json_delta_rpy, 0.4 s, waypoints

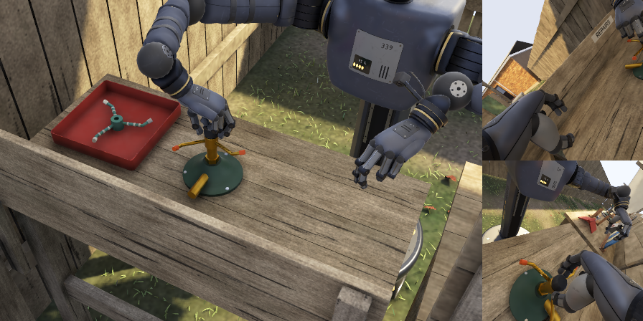R 531 -212 148, 1 1 -100, -49 87 0, 35, tips 15 22 124, 24 72 125, 6 72 125, -10 40 66, -22 39 60. L 511 168 201, 33 -9 -94, -87 36 -34, 44, tips 15 -18 124, 24 -76 125, 6 -76 126, -10 -40 66, -22 -39 60. Camera 1260 360 980, -59 -39 -71, -56 83 1

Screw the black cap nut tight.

{"right": {"position": {"x": -0.8, "y": 1.2, "z": 0.0}, "rotation": {"roll": -0.6, "pitch": 0.2, "yaw": 42.4}, "thumb": {"thumb_x": -0.4, "thumb_y": -0.6, "thumb_z": 0.0}, "index": {"index_x": 0.0, "index_y": -0.2, "index_z": 0.0}, "middle": {"middle_x": -0.1, "middle_y": 0.8, "middle_z": -0.3}, "ring": {"ring_x": 0.0, "ring_y": -0.1, "ring_z": 0.0}, "little": {"little_x": 0.2, "little_y": 0.0, "little_z": 0.0}}, "left": {"position": {"x": -0.1, "y": 0.2, "z": 0.1}, "thumb": {"thumb_x": 0.1, "thumb_y": 0.0, "thumb_z": 0.0}, "index": {"index_x": -0.1, "index_y": 0.6, "index_z": 0.0}, "middle": {"middle_x": 0.0, "middle_y": -0.7, "middle_z": 0.0}, "ring": {"ring_x": 0.0, "ring_y": 0.1, "ring_z": 0.0}, "little": {"little_x": -0.1, "little_y": -0.2, "little_z": -0.6}}}
